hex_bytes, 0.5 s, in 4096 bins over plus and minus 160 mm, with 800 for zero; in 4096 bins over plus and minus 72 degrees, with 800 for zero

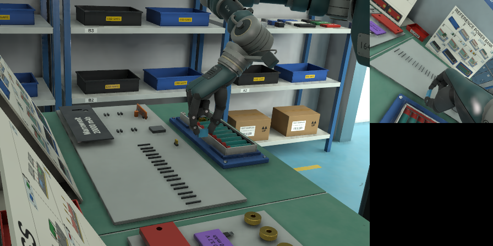R 67 346 907, -1 100 -1, -91 -1 -42, 8, tips 15 31 124, 16 65 125, 6 43 64, -10 41 57, -22 41 52. Base. Camera 419, 3 35 94, 100 -7 0

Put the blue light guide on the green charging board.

3005AF7F87FD803800FFF80080080080080080080180D7F87FC8077F4800800800800800800
